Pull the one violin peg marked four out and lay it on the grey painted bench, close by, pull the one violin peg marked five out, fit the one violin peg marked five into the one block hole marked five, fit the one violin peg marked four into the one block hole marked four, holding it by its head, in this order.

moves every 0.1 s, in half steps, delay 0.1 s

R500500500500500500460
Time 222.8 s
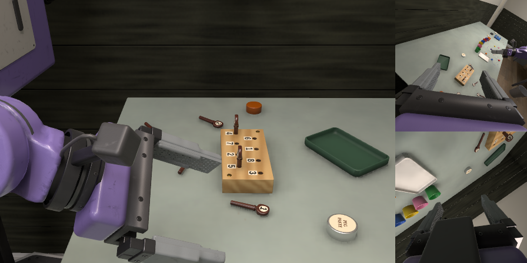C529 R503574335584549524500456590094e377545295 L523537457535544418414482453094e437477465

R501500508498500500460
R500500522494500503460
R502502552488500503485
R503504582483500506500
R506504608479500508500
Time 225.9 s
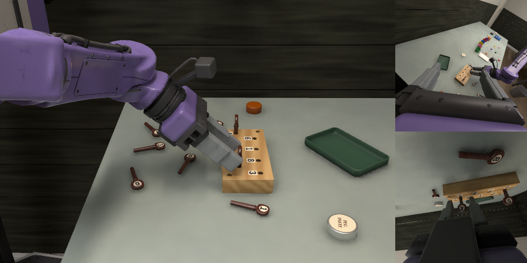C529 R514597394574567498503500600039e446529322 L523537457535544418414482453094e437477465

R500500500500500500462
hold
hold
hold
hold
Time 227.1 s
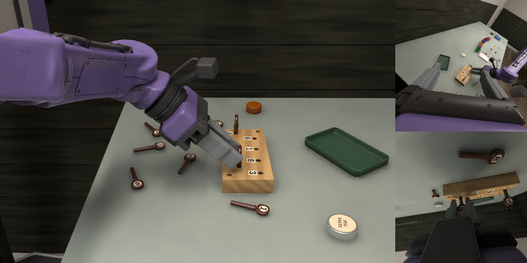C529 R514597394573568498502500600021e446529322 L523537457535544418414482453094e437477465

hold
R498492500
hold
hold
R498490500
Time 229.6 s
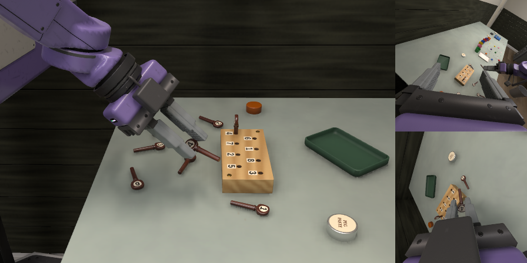C529 R497586382569573499450546427021e425490330 L523537457535544418414482453094e437477465

R471582493424420506500
R475584495440436505500
R481576496460454504500e553524542
R490558499480476502500e542530519
R496536500492490501500e529524507
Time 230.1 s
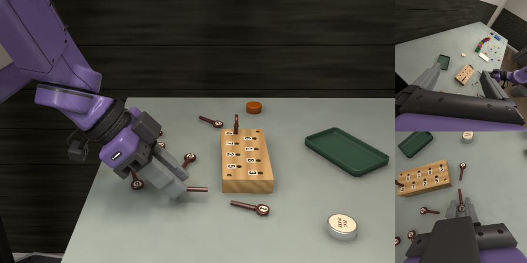C529 R492603381567574498495502400021e435488345 L523537457535544418414482453094e437477465

R498518500
hold
hold
hold
hold
R502502500500500500511
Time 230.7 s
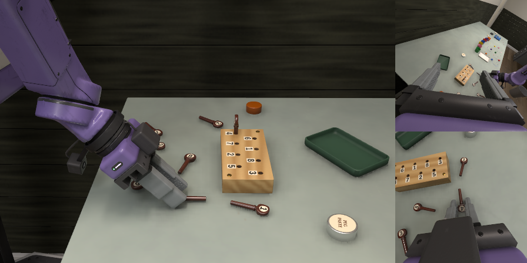C529 R492606381567574498497500400021e438492346 L523537457535544418414482453094e437477465

hold
hold
R502502500
R502498500
R502488500
R505472506
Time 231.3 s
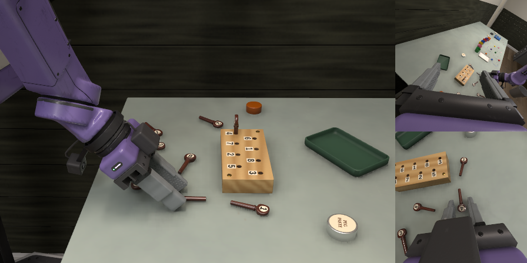C529 R492606381567574498498500400032e438492346 L523537457535544418414482453094e437477465

R510448517
R519432540500500500506
R533422565
R544428586500500498500e475466567
R551444597e494482571
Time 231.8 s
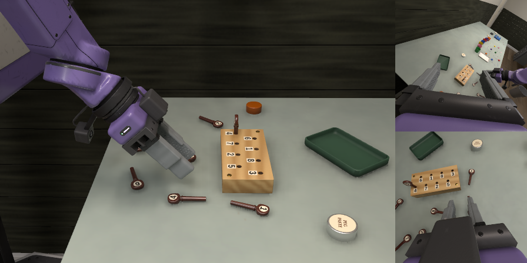C529 R496594388567574498497500400032e431484351 L523537457535544418414482453094e437477465

R552464603e514500573
R552482603500500498500
R551496601
R549506597502500498500
R544508584502500498500
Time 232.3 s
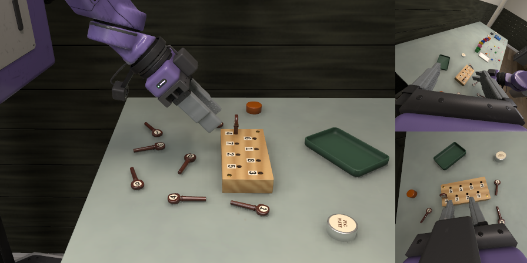C529 R507588410568573497497499400038e434484368 L523537457535544418414482453094e437477465

R531510563
R518508538
R508506517
hold
hold
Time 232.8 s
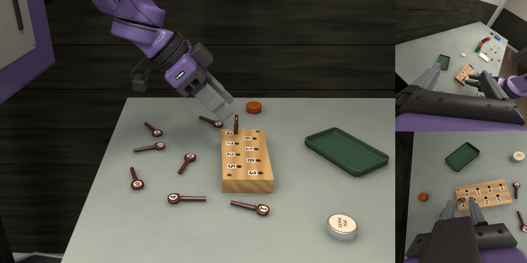C529 R512590421569573498497500400038e439489377 L523537457535544418414482453094e437477465

hold
hold
R506504497
R512510497500502500500
R522522498
R526528499e528530503
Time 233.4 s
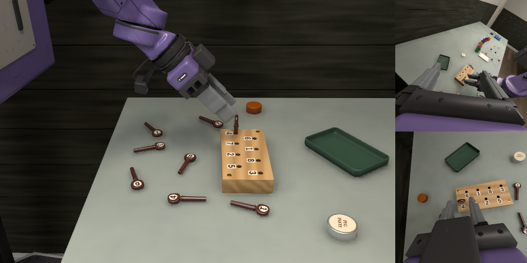C529 R514591421569572497496500400038e440491377 L523537457535544418414482453094e437477465

R526526499500502498500e529532493
R520520498e527528487
R510512497
R504504500500500500500
hold
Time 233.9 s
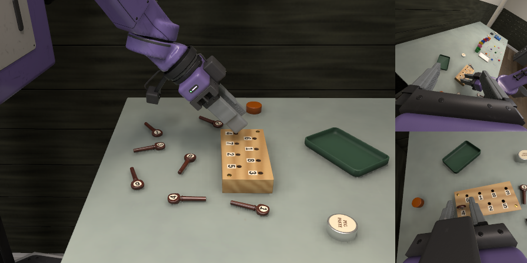C529 R518596421569572497495500400038e445495376 L523537457535544418414482453094e437477465

hold
R500500500
R500500500500500500462
hold
hold
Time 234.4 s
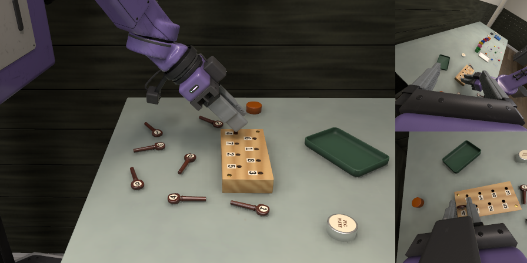C529 R518596421569572497495500400021e445496376 L523537457535544418414482453094e437477465

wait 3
R500498498
R498494498
R498492498
R498488498
R498486500
R498482500
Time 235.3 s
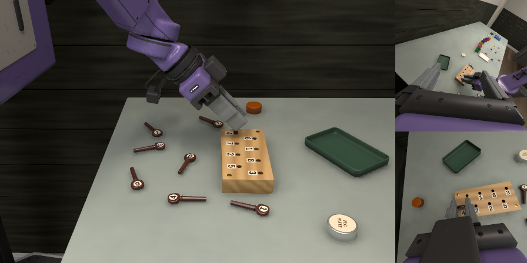C529 R518595421569573497496500400021e445495375 L523537457535544418414482453094e437477465

R498482500
R498484500
hold
hold
hold
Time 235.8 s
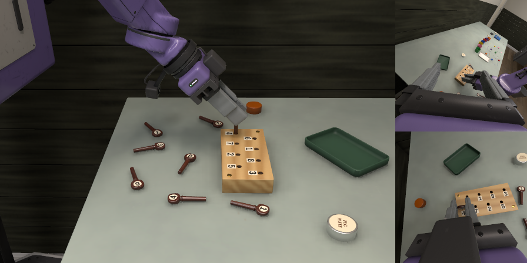C529 R518593421569572497495500400021e444494375 L523537457535544418414482453094e437477465

R500492500
R500482500
R500466500
R500456498
R500458484
R498470468
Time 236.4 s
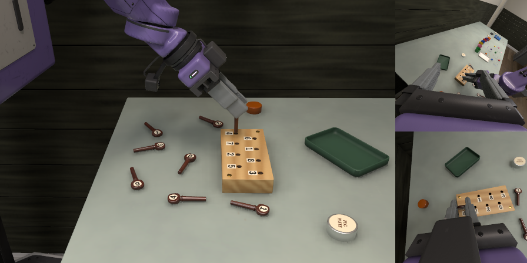C529 R518588421569572497495500400021e442492373 L523537457535544418414482453094e437477465

R499482438
R496494412
R496498392
R496502390
R496504410
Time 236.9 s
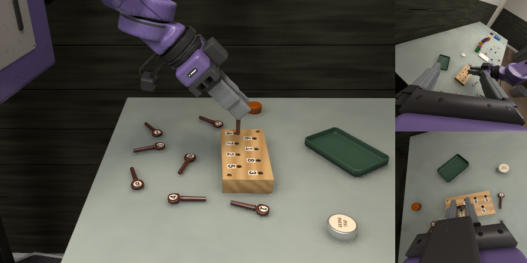C529 R518584407569572497496500400021e438487363 L523537457535544417414482453094e437477466

R497508438
R498512468
R501516488
R500516498
R500514500
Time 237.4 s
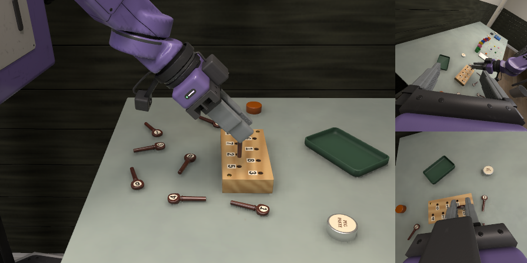C529 R517586394569572497495500400021e436487354 L523537457535544418414482453094e437477465

hold
hold
hold
R500502500
R500506500
R500512500
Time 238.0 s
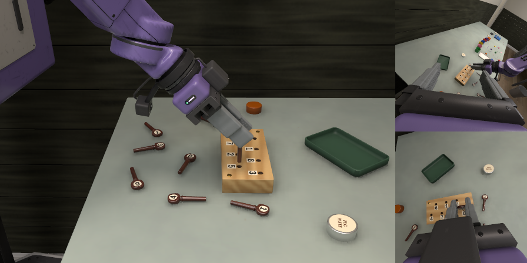C529 R517588394569572497495500400021e437488354 L523537457535544418414482453094e437477465

R498516500
R500514500
R500510500
R500506500
hold
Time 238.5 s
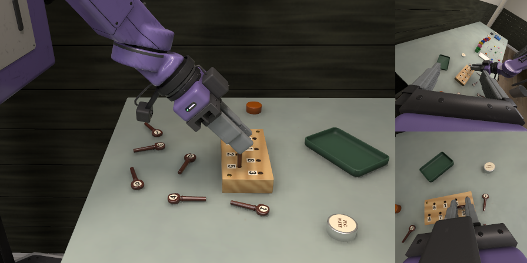C529 R517591394569572497495500400021e439490355 L523537457535544418414482453094e437477465

hold
hold
R500504500
R500510500
R500514500
R500516500
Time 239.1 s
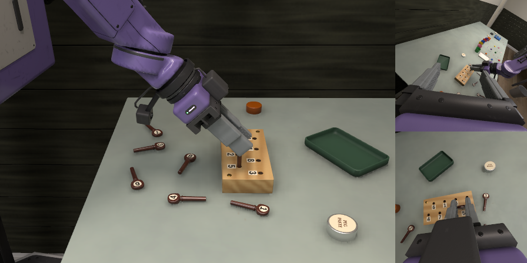C529 R517592394569572497495500400021e439490355 L523537457535544418414482453094e437477465

hold
R500510500500500500510
R500504500500500500507
hold
hold
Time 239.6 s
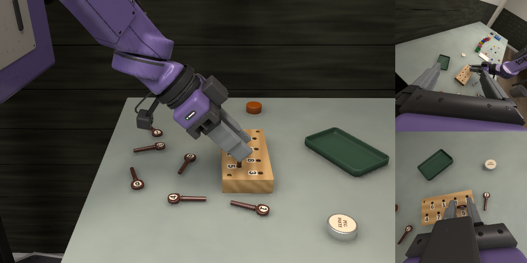C529 R517594394569572497495500400028e441491355 L523537457535544418414482453094e437477465

R498498500500500502500
R496492498501500510500
R494486499500500520500
R492478499501500530500
R490474501502500536500
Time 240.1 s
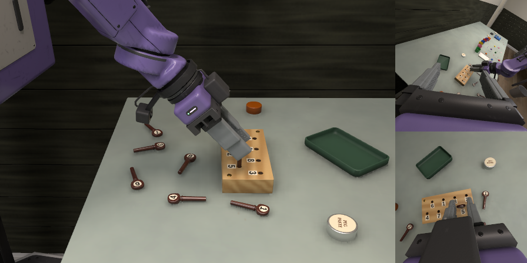C529 R516592393562578496495499400028e439489355 L523537457535544418414482453094e437477465

R492478503502500540500
R494488503503500542500
R496498500503500544500
R498500500503500542472
R498500500502500538500
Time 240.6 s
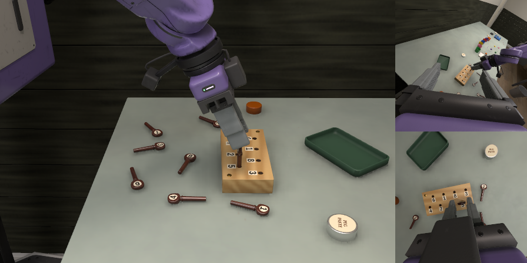C529 R515589394538592498495500400027e440492350 L523537457535544418414482453094e437477465

R500500502502498532500
R500504502502498522500
R500508500
R498516500
R498520500
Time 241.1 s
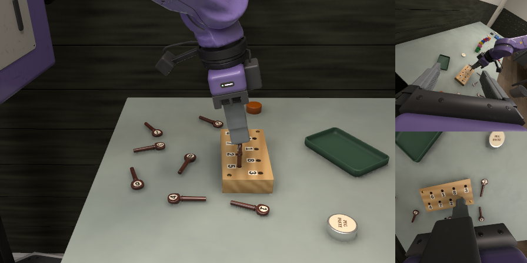C529 R515590394520598500496500400000e445498348 L523537457535544418414482453094e437477465

R498524500
R500528500
R500530498
R500532498
Re505502509
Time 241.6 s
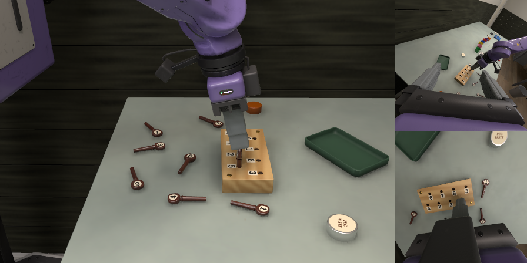C529 R515592394521598500496501400000e446499348 L523537457535544418414482453094e437477465

hold
hold
hold
hold
R498514498
R498506498
